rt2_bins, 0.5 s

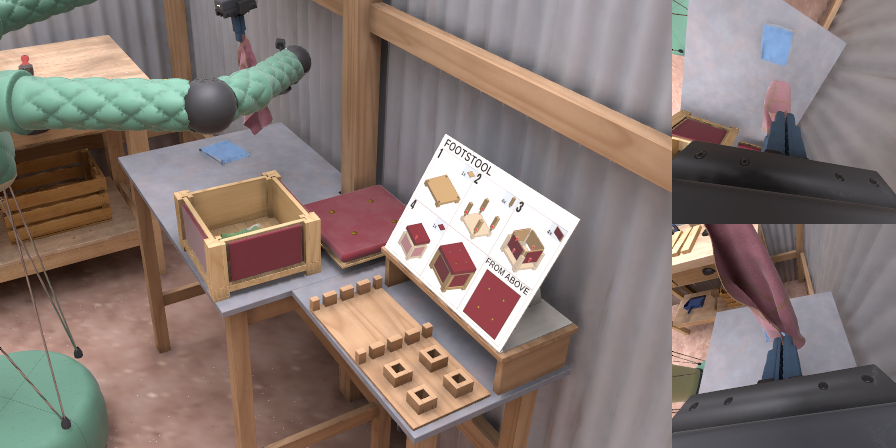R 883 -63 280, -5 78 -63, 100 6 0, 2. L 854 46 408, 9 0 -100, 98 20 9, 2. Base. Camera 43 -1941 1103, 42 74 -53, 87 -49 1

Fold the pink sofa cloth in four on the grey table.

0 132 97 125 83 125 132 254 138 125 103 128 133 117 255 128 128 128
